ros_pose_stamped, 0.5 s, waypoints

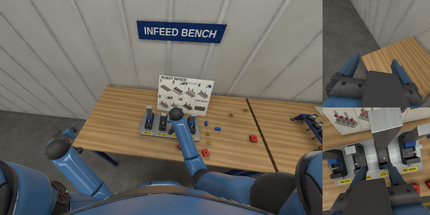R 524 -102 137, 37 -6 -93, -18 -98 0, 63. L 393 507 265, 59 55 -60, 71 -70 5, 94. Base. Camera 105 -2 851, 61 -2 -80, -3 -100 0
right_pose: {position: {x: 0.5244, y: -0.1021, z: 0.1366}, orientation: {x: 0.978, y: -0.089, z: 0.188, w: 0.016}}
right_gripper: {position: 0.0625}
left_pose: {position: {x: 0.3925, y: 0.5075, z: 0.2648}, orientation: {x: -0.820, y: -0.355, z: -0.422, w: 0.151}}
left_gripper: {position: 0.0940}
base: {forward: 0.0000, left: 0.0000, turn_left: 0.000}

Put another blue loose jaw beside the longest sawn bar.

right_pose: {position: {x: 0.4965, y: -0.3035, z: 0.1294}, orientation: {x: 0.977, y: -0.095, z: 0.193, w: 0.012}}
left_pose: {position: {x: 0.3925, y: 0.5073, z: 0.2649}, orientation: {x: -0.820, y: -0.355, z: -0.422, w: 0.151}}
base: {forward: 0.0000, left: 0.0002, turn_left: 0.000}
